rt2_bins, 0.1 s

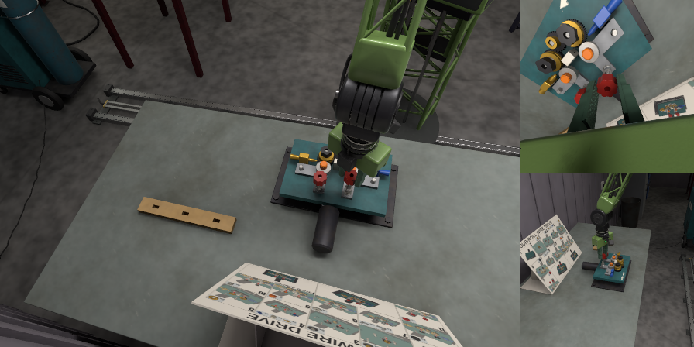R 811 248 975, 0 0 -100, 2 100 0, 30. Base. Camera 1200 421 1648, -34 -42 -84, -67 73 -10

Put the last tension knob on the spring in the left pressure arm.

0 128 128 124 128 128 128 207 128 128 128
